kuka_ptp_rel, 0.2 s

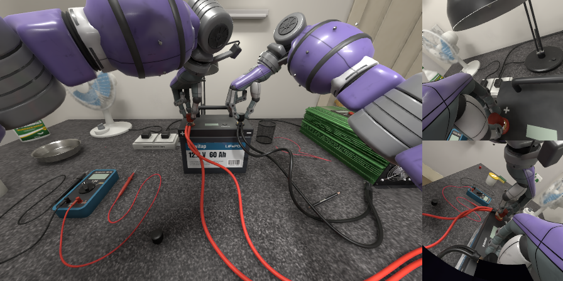R joints 135 18 -64 40 109 -100 -56, 616 -94 212, -1 0 -100, 3 100 0, 14, tips 16 33 124, 23 61 124, 6 62 125, -10 41 58. L joints 149 13 -92 71 75 -106 92, 613 62 215, 0 0 -100, -75 -66 0, 15, tips 15 -32 124, 25 -62 126, 6 -63 125, -10 -41 57. Torso joints 340. Base. Head 0 29. Camera 202 0 347, 88 0 -48, 0 -100 0

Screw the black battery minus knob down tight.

R: PTP_REL {A1 -1.09, A2 6.39, A3 -1.44, A4 13.88, A5 -2.71, A6 8.49, A7 18.06}
R: GRIP(0.1)
R: SET_thumb({thumb_x -0.9, thumb_y -6.5, thumb_z 3.5})
R: SET_index({index_x 0.8, index_y 3.2, index_z 1.2})
R: SET_middle({middle_x 0.1, middle_y 3.4, middle_z 1.6})
R: SET_ring({ring_x 0.0, ring_y 0.7, ring_z -1.2})
L: PTP_REL {A1 0.28, A2 4.90, A3 0.66, A4 5.86, A5 0.81, A6 7.37, A7 -10.46}
L: GRIP(0.0)
L: SET_thumb({thumb_x -0.7, thumb_y -1.8, thumb_z -0.5})
L: SET_middle({middle_x 0.1, middle_y 0.9, middle_z 0.2})
